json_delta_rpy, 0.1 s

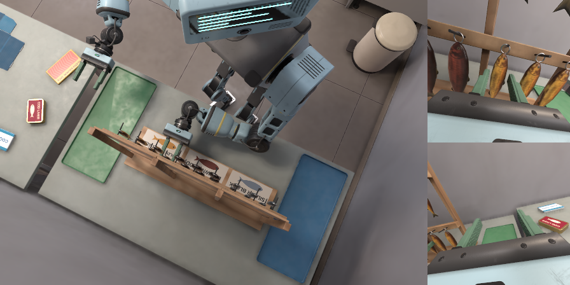R 538 -333 252, 93 35 0, 35 -93 -1, 77. L 512 67 133, 93 36 -1, 36 -93 0, 40. Base. Camera 519 329 1447, -13 -13 -98, -71 70 0

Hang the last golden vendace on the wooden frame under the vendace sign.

{"left": {"grip": 0.41}}
